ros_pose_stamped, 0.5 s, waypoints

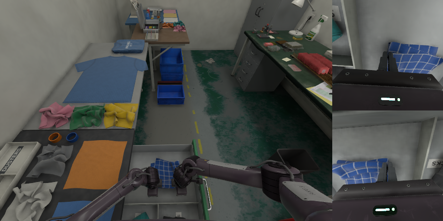R 321 -71 671, 4 0 -100, -100 -4 -4, 2. L 316 66 670, 3 0 -100, 100 4 3, 3. Base. Head 0 49. Camera 132 0 1524, 66 0 -75, 0 -100 0
right_pose: {position: {x: 0.3208, y: -0.0715, z: 0.6709}, orientation: {x: -0.722, y: 0.692, z: -0.014, w: 0.014}}
right_gripper: {position: 0.0024}
left_pose: {position: {x: 0.3157, y: 0.0658, z: 0.6701}, orientation: {x: 0.694, y: 0.720, z: 0.012, w: 0.010}}
left_gripper: {position: 0.0026}
base: {forward: 0.0000, left: 0.0000, turn_left: 0.000}
head: {pan: 0.001, tilt: 0.849}

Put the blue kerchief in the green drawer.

right_pose: {position: {x: 0.3206, y: -0.0715, z: 0.6704}, orientation: {x: -0.722, y: 0.692, z: -0.014, w: 0.013}}
right_gripper: {position: 0.0284}
left_pose: {position: {x: 0.3155, y: 0.0657, z: 0.6702}, orientation: {x: 0.694, y: 0.720, z: 0.012, w: 0.010}}
left_gripper: {position: 0.0276}
